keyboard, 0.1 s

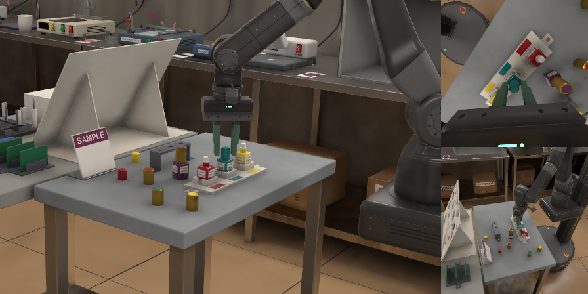R 29 461 1619, 0 100 0, -98 0 -19, 28. Base. Camera 1330, 1 27 96, 100 -4 0

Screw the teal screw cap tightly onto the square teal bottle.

> d1 r1 q10 x14
